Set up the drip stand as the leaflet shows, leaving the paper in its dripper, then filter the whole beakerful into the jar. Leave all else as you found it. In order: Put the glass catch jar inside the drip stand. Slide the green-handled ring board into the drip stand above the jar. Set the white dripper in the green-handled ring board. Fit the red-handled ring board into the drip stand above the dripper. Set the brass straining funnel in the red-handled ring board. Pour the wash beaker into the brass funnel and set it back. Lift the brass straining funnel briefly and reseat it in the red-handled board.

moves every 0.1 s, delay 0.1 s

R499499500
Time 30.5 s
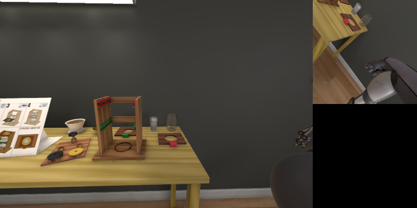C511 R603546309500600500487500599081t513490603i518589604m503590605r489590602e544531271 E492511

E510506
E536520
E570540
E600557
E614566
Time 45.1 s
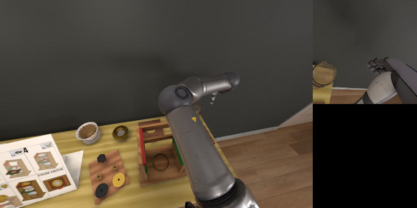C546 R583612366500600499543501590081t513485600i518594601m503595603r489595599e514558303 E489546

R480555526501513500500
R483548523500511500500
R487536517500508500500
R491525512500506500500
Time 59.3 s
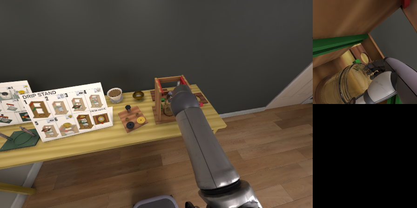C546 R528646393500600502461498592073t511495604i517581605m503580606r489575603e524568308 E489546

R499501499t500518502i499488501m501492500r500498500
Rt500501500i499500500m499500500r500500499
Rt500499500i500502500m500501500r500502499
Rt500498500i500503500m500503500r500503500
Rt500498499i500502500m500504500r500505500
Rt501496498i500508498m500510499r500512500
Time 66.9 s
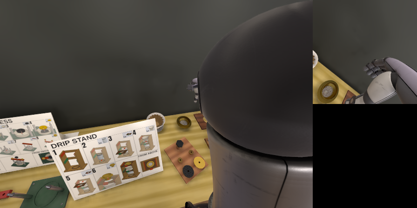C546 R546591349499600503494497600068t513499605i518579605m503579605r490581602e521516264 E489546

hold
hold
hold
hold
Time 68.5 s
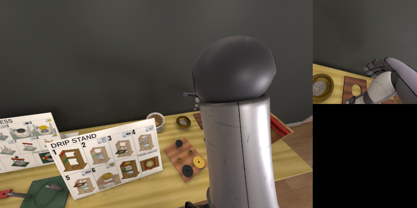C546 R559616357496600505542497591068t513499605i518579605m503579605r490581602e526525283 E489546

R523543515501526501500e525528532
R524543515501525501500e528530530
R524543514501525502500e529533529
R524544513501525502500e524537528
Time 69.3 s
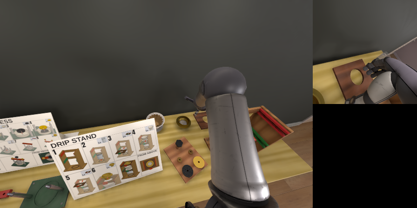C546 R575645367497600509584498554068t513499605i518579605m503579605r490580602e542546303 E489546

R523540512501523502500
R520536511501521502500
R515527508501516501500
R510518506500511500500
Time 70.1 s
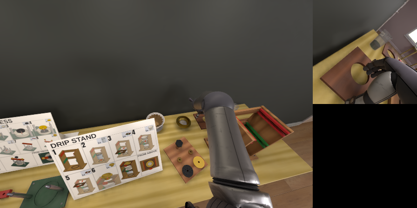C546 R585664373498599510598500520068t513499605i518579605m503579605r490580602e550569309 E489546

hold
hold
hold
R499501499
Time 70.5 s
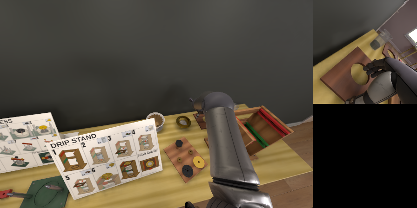C546 R585664373498599510598500519068t513499605i518579605m503579605r490580602e550569309 E489546

R499504498
R499511498
R498516498
R498520499
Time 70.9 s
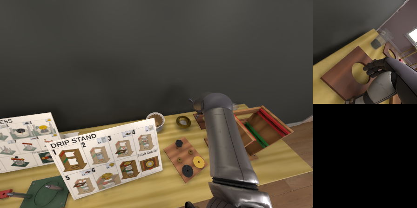C546 R585665373498599510598500519068t513499605i518579605m503579605r490580602e550570310 E489546

R498520499
R499518499
R500515499
R500510499
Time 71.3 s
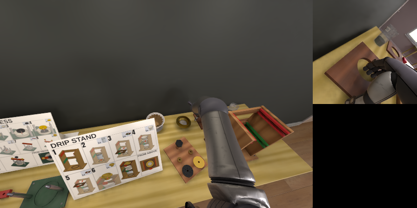C546 R585672373498599510598500520068t513499605i518579605m503579605r490580602e550576310 E489546

R500506499
hold
hold
hold
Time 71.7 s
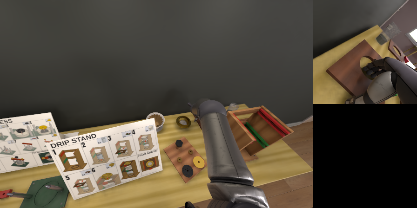C546 R585675373498599510598500520068t513499605i518579605m503579605r490580602e550579310 E489546

Rt500504500i500494500m500495500r500495500
hold
Ri500494500r500495500
Rt500503499i500494500m500495500r500495500
Rt500503499i500494500m500495500r500495500
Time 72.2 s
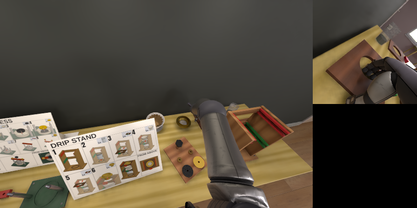C546 R585675373498599510598500520059t513503605i518574605m503576605r490576602e550579310 E489546

Rt500504500i500494500m500495500r500495500
Rt500505500i500495500m500495500r500495500
Rt500506500i500495500m500495500r500495500
Rt500501500i500498500m500495500r499500500
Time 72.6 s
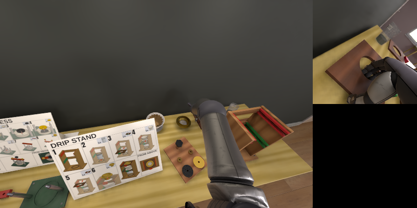C546 R585675373498599510598500520050t513506604i517567605m503571605r490570602e550579310 E489546

Ri500501500m500495500
Rm500495500r500501500
Rm500495500
Rm501500500
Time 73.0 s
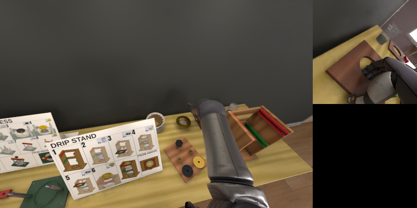C546 R585675373498599510598500520047t513506604i517567605m503565605r489571602e550579310 E489546

Rt501516499i500492499m500497499r500498500
Rt502531494i500484497m500492498r500496500
Rt503541488i500478495m500488497r500494499
Rr500494499
R499498499t503539487i499476494m500485496r500494499
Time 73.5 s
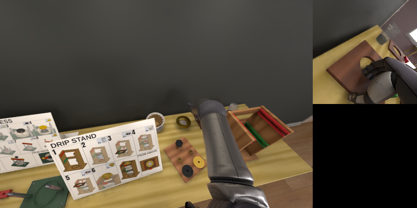C546 R585675373498599510598500520043t513510604i518566605m503565605r490570602e550579310 E489546

R499495499r500494499
R499490499t501532491i500480496m500488497r500495500
R497482498t500528494i501482497m501490498
R494475497t499528493m501490497
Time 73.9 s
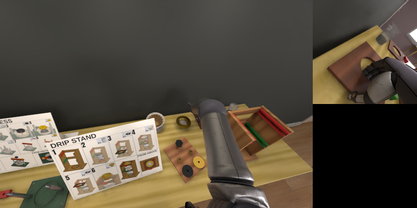C546 R585674373498599510598500520043t515510604i517566605m503564605r490568602e549578310 E489546

R488467494e495465497
R482461491t499531492i500481496m500489497e491458495
R475456488t500535490i500479495m500488496r500495499e486453493
R468453485t501538488i500477494m500487496e481450489
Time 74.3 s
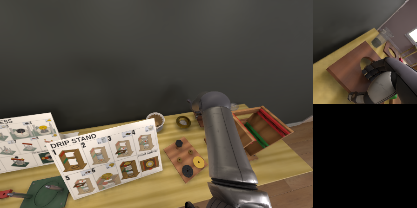C546 R581664371498599510598500520043t514510604i517566605m503564605r490568602e548569310 E489546

R463451483t501540487i500476494m501486496r500494499e478450486
R462449483e479451482
R462447483e481453479
R463446484e484455477
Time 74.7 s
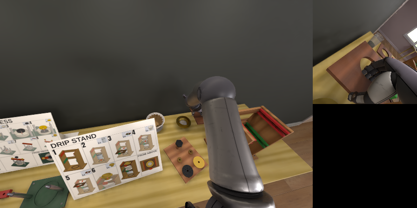C546 R570649367498599511598500520042t514510604i517565605m504564605r490568602e542553306 E489546

R464445486e487458475
R465444488e490461474
R467443490e492464473
R468441491500499500500e495467472
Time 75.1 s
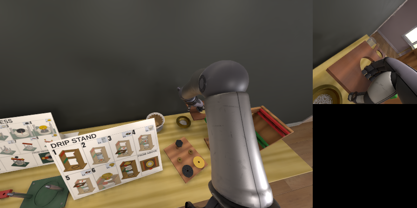C546 R559632363498599510598500520042t513509604i517565605m504564605r490568602e537539298 E489546

R470440493e497470472
R472438495e499474473
R476438496e500477476
R479438499e500481478
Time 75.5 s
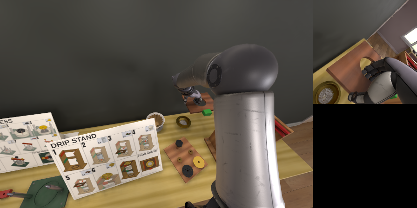C546 R551615361498599511598500520042t513509604i517565605m504564605r490568602e535528289 E489546

R482443500e500485482
R485450501e500490486
R489460501e500493491
R492471502
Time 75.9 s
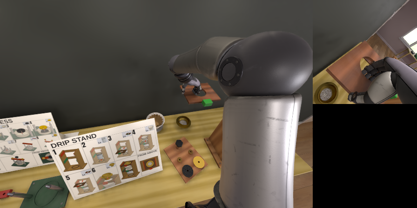C546 R544595361498599511598500520042t513509604i517565605m504564605r490568602e536523283 E489546

R495482501
R497490500500499499500
hold
hold
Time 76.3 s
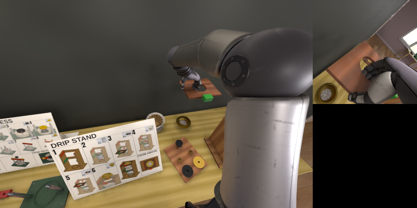C546 R543590362498599510598500521042t513509604i517565605m504564605r490568602e536522281 E489546

hold
hold
B496498500
B489494500
B479490500
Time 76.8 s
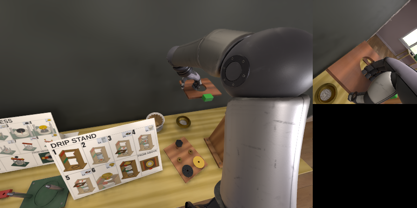C546 R543590362498599510598500521042t513509604i517565605m504564605r490568602e536522281 E489546

B471486500
B463482500
B457478500
B450475500
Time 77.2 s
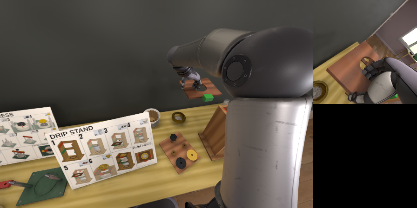C546 R543589361498599510598500521042t513509604i517565605m504564605r490568602e534522282 E489546

B445472499
B441470499
B438469500
B436468500
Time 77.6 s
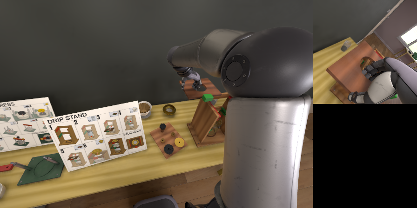C546 R543589361498599510598500521042t513509604i517565605m504564605r490568602e536522280 E489546

B434467500
B435467499
B436468500
B439469500
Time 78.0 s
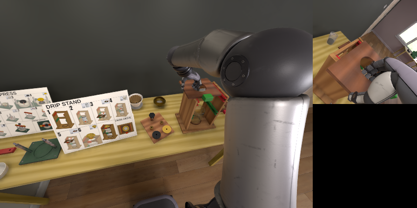C546 R543589362498599510598500521042t513509604i517565605m504564605r490568602e533522284 E489546

R498499500 B442471500
B447474499
B452477499
B459479500
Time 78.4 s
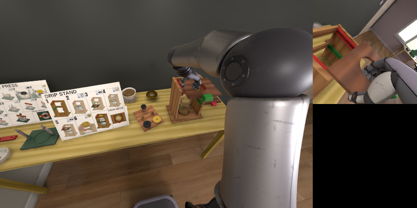C546 R543589362498599510598500521042t513509604i517565605m504564605r490568602e533522284 E489546

Rt500540487m500487496 B466482500
B474487500
B482491500
B491496500
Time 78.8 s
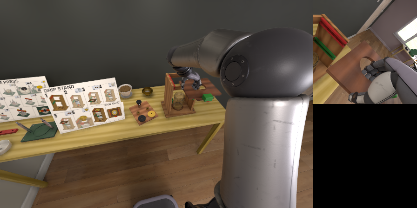C546 R542589362498599511598500521042t512509604i517565605m503564605r490568602e535522282 E489546

hold
hold
hold
hold
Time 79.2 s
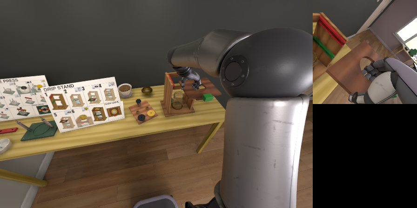C546 R543590362498599510598500521042t512509604i517565605m503564605r490568602e536522281 E489546

hold
hold
hold
hold
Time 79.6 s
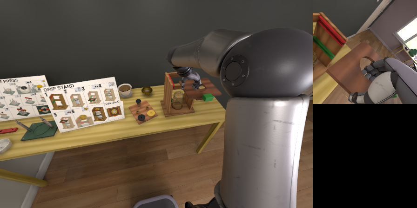C546 R543590362498599510598500521042t512509604i517565605m503564605r490568602e535522281 E489546

R499502499
R499507499
R498516499500502499500t503540487r499495500
R498525499
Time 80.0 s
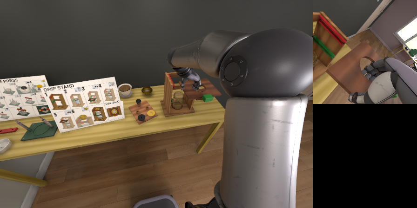C546 R543591362498599510598500521042t512509604i517565605m503564605r490568602e535522281 E489546

R497536500500504499500
R497545500500504499500
R496552500500505500500e489520522
R496556500500505500500e489524524
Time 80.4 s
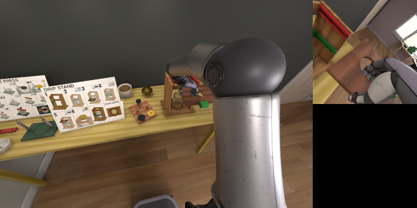C546 R542601362499599510598499518042t512509604i517565605m503564605r490568603e532525285 E489546

R496558500500505499500e489527525
R496558501500505499500
R496555502500505499500
R496551503500505499500
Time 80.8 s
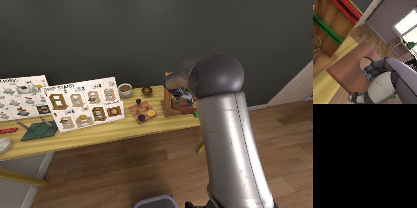C546 R541622363500600510599499512042t512509604i517565605m503564605r490568603e529534293 E489546

R495543506500504499500
R495534509500503499500
R495522511
R496513511
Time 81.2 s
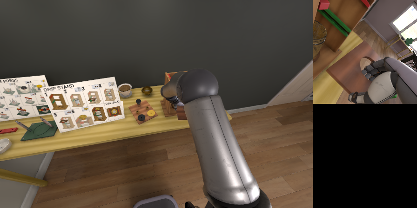C546 R540636365501600510600498507042t512509604i517565605m503564605r490568603e525544300 E489546

R497505509
R498501507
hold
hold
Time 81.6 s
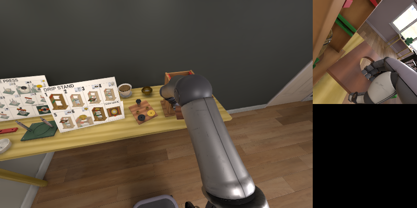C546 R539639368501600510600498507042t512509604i517565605m503564605r490568603e525549302 E489546

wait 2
R499498501
R498498504
R498498508
R497498511499499500500
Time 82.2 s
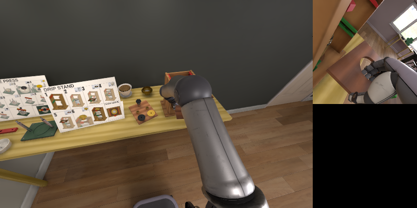C546 R539638369501600510600498507042t512509604i517565605m503564605r490568603e525550303 E489546

R496497512
R495498512
R493498509
R491498506501499500500
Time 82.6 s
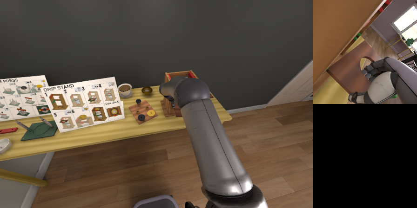C546 R538638373501600509600499507042t512509604i517565605m503564605r490568603e525554304 E489546

R490498504501498500500
R492498504501497499500
R495498507500495499500
R499498510500494499500
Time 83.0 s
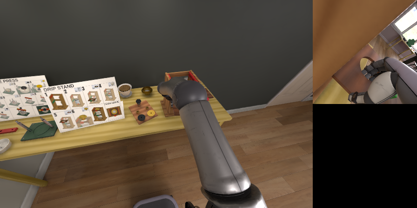C546 R536638375500600509600499509042t513509604i517565605m503564605r490568603e524555305 E489546

R501498513500492500500
R502498515500491500500
R502498514500492500500
R502498511
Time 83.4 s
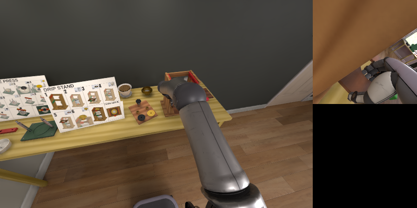C546 R536638380500600509599499516042t514510604i517566605m503564605r489568603e525558306 E489546

R501498506
hold
hold
hold
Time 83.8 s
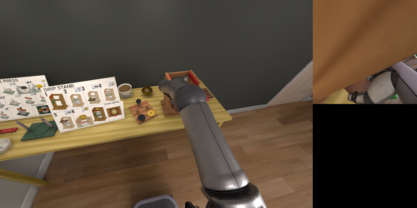C546 R537638383499600509598499521042t514510604i517565605m503564605r489568603e526560307 E489546

R500499499t499531492i501482496m500490497
Rt499511499i501494499m500496499r500499500
Rt500499500i500501500m500501500r500501500
Rt500498500i499502500m500502500r500502500
Rt501498500i499504500m500504500r500504500
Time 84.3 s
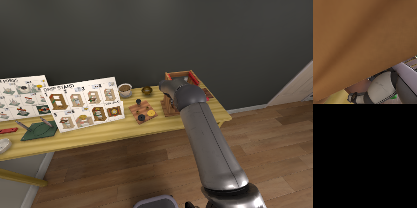C546 R537638383499600509598499521044t513508604i517566605m503564605r490568603e526560307 E489546

Rt500497500i500504500m500504500r500505500
Rt500491499i500511500m500511500r500511500
Rt499493500i501509500m500510500r500508500
Rt499496500i501506500r500504499
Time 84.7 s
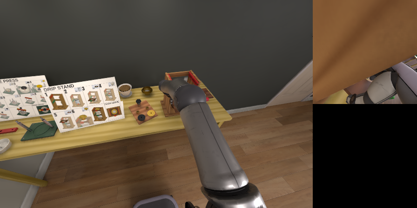C546 R537638383500600509598498521055t514504604i517572606m503570606r489575603e526560307 E489546

Rt499500501
Rt500502500
R499497499
R499494499
R500488497e505490497
